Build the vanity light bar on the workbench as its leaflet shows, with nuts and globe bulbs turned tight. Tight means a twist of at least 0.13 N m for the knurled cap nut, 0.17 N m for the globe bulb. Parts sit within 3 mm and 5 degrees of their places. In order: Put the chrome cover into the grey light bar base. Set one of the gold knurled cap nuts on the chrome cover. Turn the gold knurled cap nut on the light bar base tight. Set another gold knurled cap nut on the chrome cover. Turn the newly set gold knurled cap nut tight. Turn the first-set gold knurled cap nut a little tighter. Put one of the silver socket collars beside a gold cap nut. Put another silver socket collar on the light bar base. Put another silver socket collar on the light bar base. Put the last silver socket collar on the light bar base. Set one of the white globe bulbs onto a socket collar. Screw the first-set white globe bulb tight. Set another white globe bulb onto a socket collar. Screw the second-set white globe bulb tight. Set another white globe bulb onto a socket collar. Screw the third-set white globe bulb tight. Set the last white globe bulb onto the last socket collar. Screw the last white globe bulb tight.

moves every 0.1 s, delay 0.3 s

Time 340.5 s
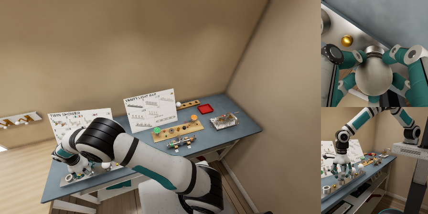C546 R388706311500600500600500499048t500469647i529490646m519526647r480526647l469489647e464577292

R502499499500454500500t500494500i505498500m503504500r497504500l495499500
R502499499500448500500t500494500i505498500r498504500l495499500
R501499499500448500500t500496500r499502500l497499500
R501499500500448500500t500499500i502499501
R501499500500447500500
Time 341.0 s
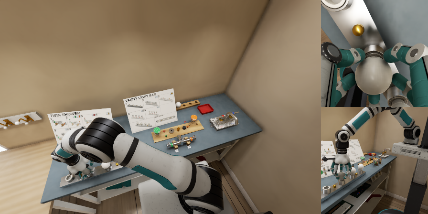C546 R388706311501600500584500554056t500464647i533489646m521529647r478529647l466489646e464578292

R502499499500447500500
R502499499500448500500
R501498499500448500500
R501498500500447500500
R501499500500447500500
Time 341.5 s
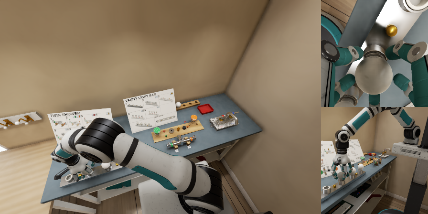C546 R388706311501600500501500600060t500462647i536488647m522530647r478530647l464488646e464578292

R502499500500448500500
R502499499500448500500
R501498499500447500500
R501498499500447499500
R501499499500448499500
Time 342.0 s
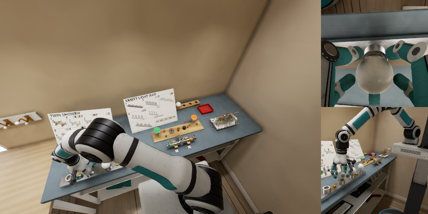C546 R388706311500600501417500555060t500462647i536488647m522530647r478530647l464488646e464577292

R502499499500454500500
R502499500500474500500
R501499500500492500500
R501499499
hold
